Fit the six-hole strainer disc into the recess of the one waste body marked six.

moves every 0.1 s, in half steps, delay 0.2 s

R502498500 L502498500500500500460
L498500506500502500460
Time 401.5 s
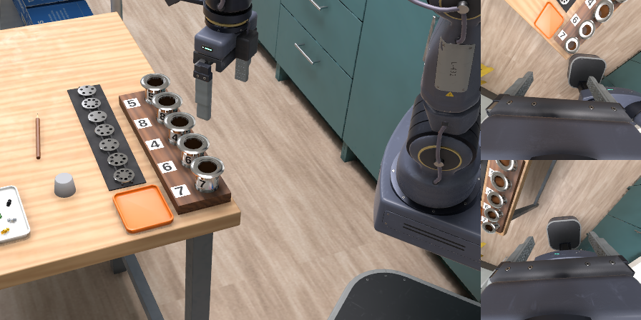C539 R531667593500600500546500589110e607610614 L504671501500600500546500589110e579606481

L492506512500508500460
R504500502 L479512523500516500500
L467520533500524500460
L455526543500530500467
L451528549500534502500
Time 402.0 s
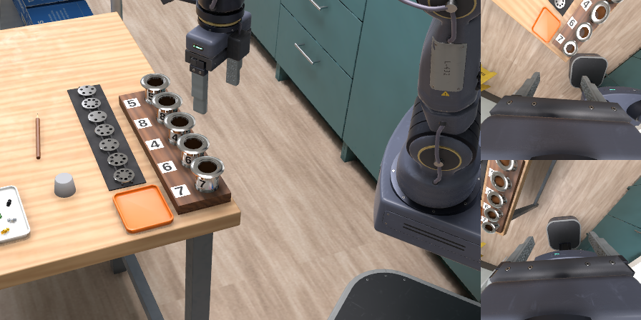C539 R531667593500600500546500589110e607610614 L499674505501600500555500583069e574606483

L449528551500536502500
L449530551500536502500
L447530551500536500500
L449530549500536500500
L449530549500536502500
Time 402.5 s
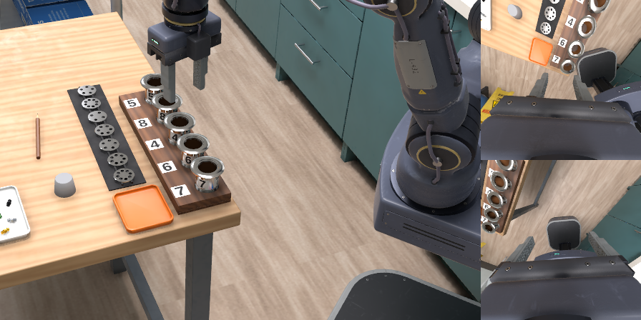C539 R531667593500600500546500589110e607610614 L485682519501600500579500562050e557611490

L451530549502534502500
L451530549502534500500
L451532547500536502500
L453536547500536502500
L453538547500534502500
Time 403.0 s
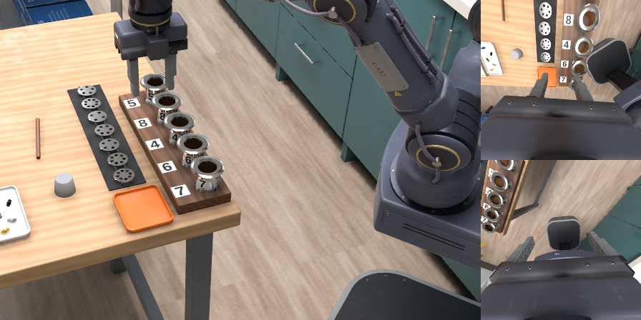C539 R531667593500600500546500589110e607610614 L471691531501600500595499532050e541620499

L453540547500534502500
L455542545500536502500
L457546541500536500500
L459550539500534500500
L461554537502530502500
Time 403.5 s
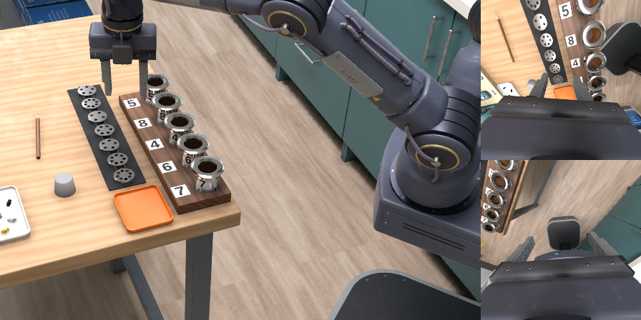C539 R531667593500600500546500589110e607610614 L458703543501600500600499500050e527634509

L465558535502524502500
L469562529500516502500
L475564525
L484552518
L492536512
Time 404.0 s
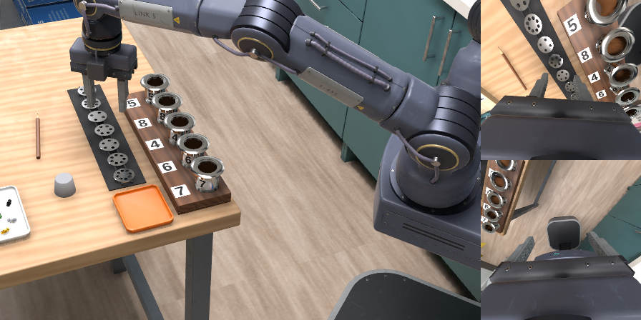C539 R531667594500600500546500589110e607610614 L449719552500600500598500481050e519650518

L496518504
hold
hold
hold
hold
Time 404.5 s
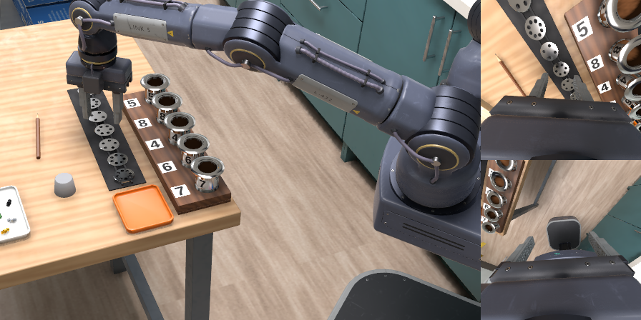C539 R531667593500600500546500589110e607610614 L447724553500600500598500481050e517654520

hold
L504496502
L506496502
L506496500
hold
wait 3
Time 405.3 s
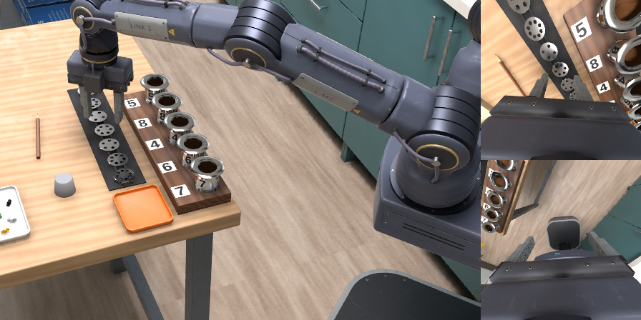C539 R531667593500600500546500589110e607610614 L447724554500600500598500481050e517653519

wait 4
L502506502
L502516506
L502528506
L502534506
L502530504
L504518502
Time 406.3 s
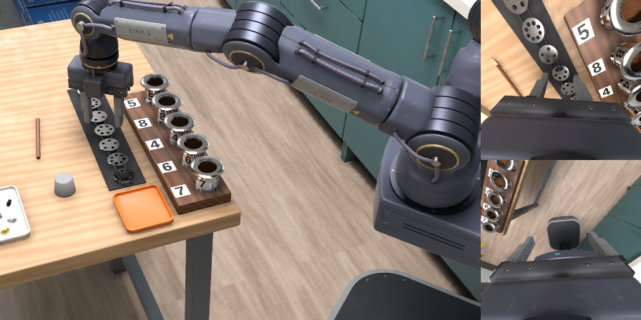C539 R531667594500600500546500589110e607610614 L447730555500600500598500481050e516656520

L504508500
hold
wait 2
L502498500500500500484
hold
hold
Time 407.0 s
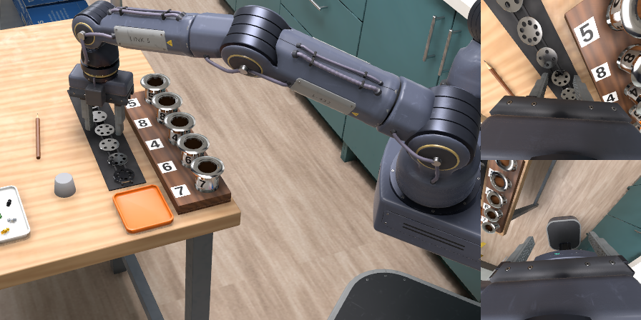C539 R531667593500600500546500589110e607610614 L447732555500600500598500481050e516657520

hold
hold
hold
hold
hold
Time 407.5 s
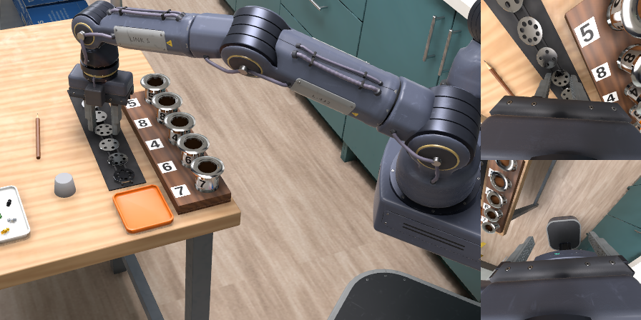C539 R531667593500600500546500589110e607610614 L447732555500600500598500481037e516657520

hold
hold
L506488500
L510476498
L514456494
L520438491
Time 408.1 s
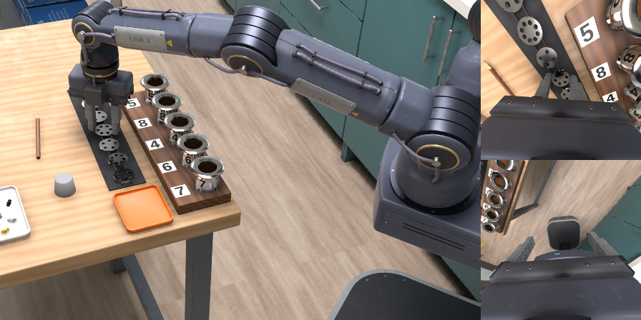C539 R531667594500600500546500589110e607610614 L447731555500600500598500481037e516655520

L532422485
L547418479
L565424470
L579444464
L587466458
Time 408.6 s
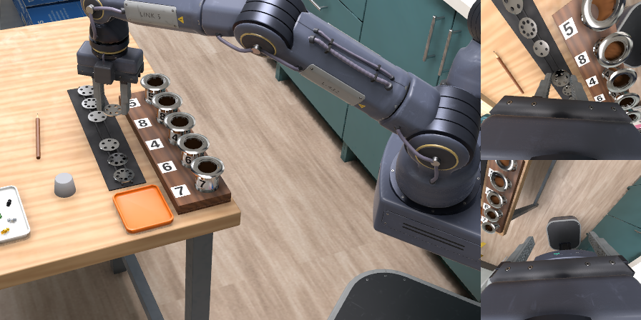C539 R531667593500600500546500589110e607610614 L455714551500600500598500481037e525638512

L591482456
L593494456
L593498456
L583500462
L569500468
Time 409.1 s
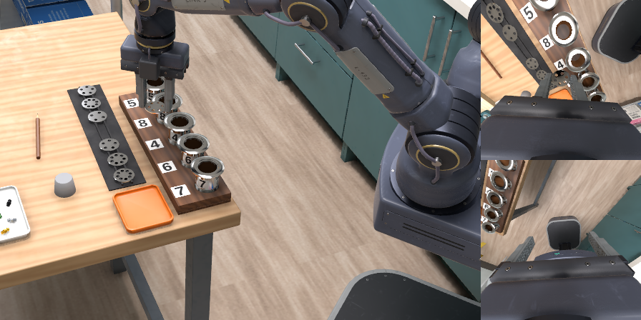C539 R531667593500600500546500589110e607610614 L478708540500600500598501481037e541620497

L549500479
L530500487
L516498494
L506498498
hold
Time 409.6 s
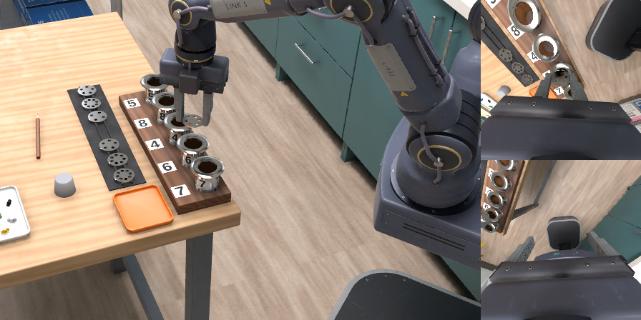C539 R531667593500600500546500589110e607610614 L492708533500600500598500481037e550615492

hold
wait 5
L502504498
L502512496
L500526492
L500536490
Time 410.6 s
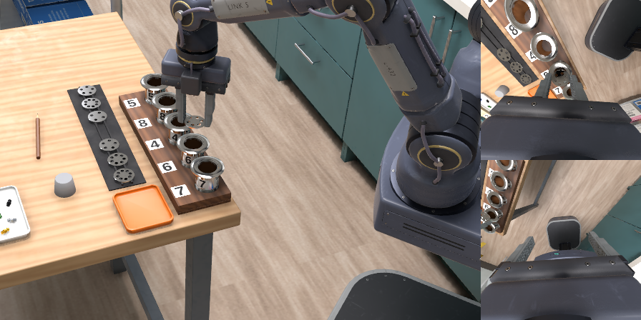C539 R531667593500600500546500589110e607610614 L492709533500600500598500481037e549615492

L500536492
L502526496
L502516500
L502510500
hold
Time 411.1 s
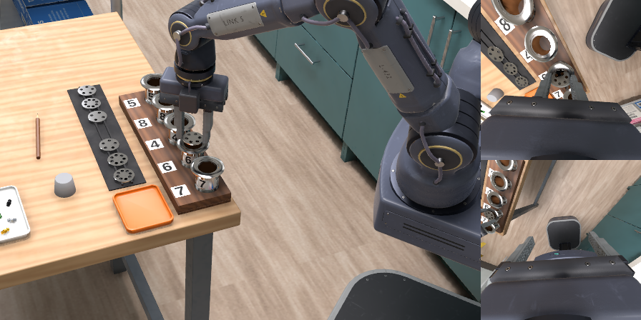C539 R531667593500600500546500589110e607610614 L491717531500600500598500481037e546617493

hold
hold
L502498500500500500509
hold
hold
hold
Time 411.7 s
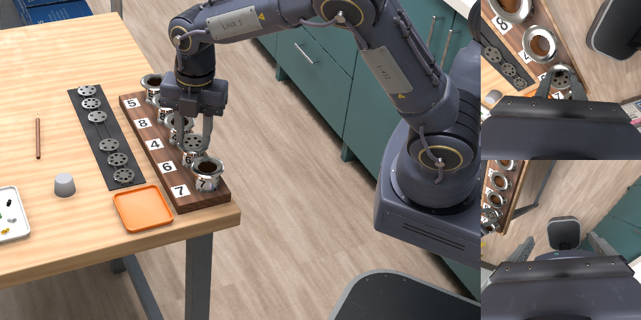C539 R531667593500600500546500589110e607610614 L491718531500600500598500481037e546617493

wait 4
L502494500500500500463
L502488500
L502488502
hold
hold
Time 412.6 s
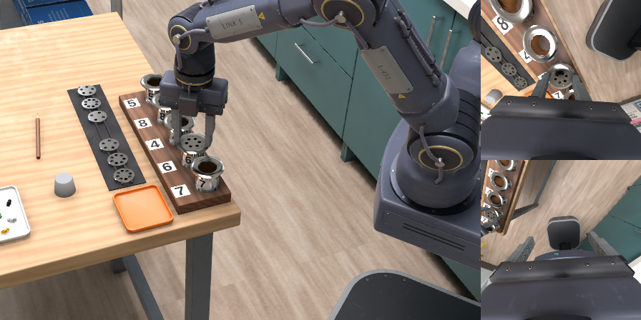C539 R531667593500600500546500589110e607610614 L491717531500600500598500481046e546617493

L502504500
L504506500
L504506500
L502504500
L502504500
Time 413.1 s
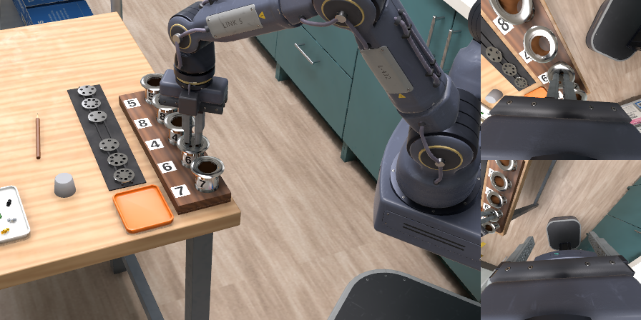C539 R531667593500600500546500589110e607610614 L491718531500600500598500481008e546617493

L502502500
hold
hold
L502490500500500500540
L502476500500500500540
L502450500500500500540
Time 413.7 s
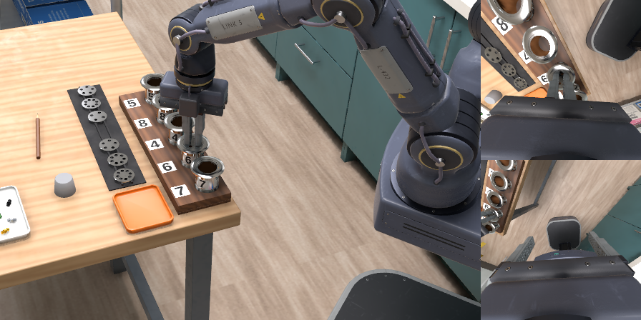C539 R531667594500600500546500589110e607610614 L491718531500600500598500481008e546617493

L504430500500500500540
L504418502500500502540
L504422502500500500540
L502442500500500500535
L500462500
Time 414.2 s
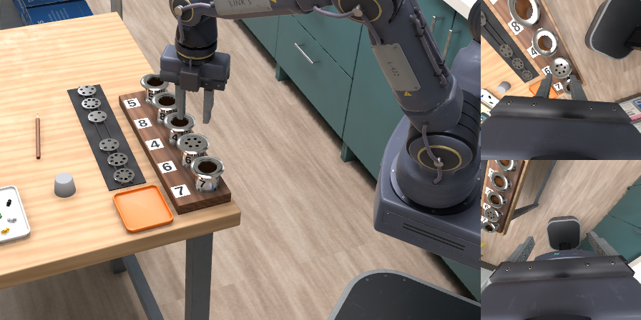C539 R531667593500600500546500589110e607610614 L492701531500600500598500481048e553613491

L502482500
hold
hold
hold
hold
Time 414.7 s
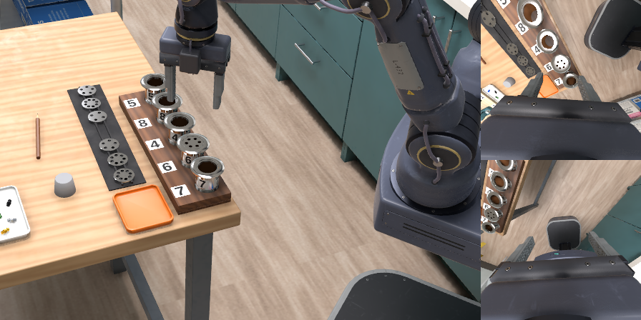C539 R531667593500600500546500589110e607610614 L491696531500600500598500481070e554612491

hold
hold
hold
hold
hold
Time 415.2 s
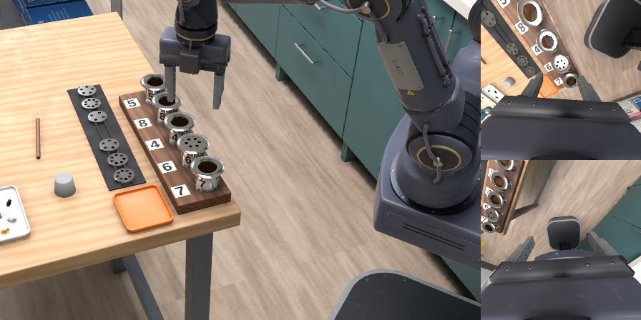C539 R531667593500600500546500589110e607610614 L491696531500600500598500481070e554612491

hold
hold
hold
hold
hold
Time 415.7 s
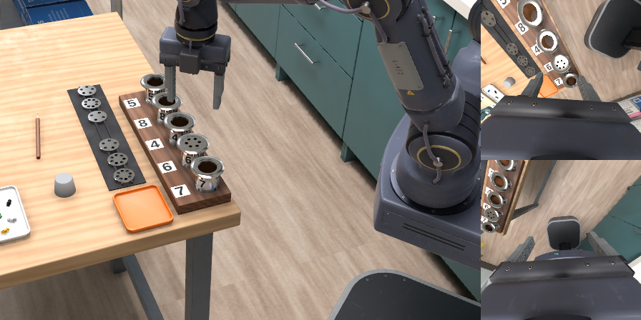C539 R531667593500600500546500589110e607610614 L491696531500600500598500481070e554612491

done
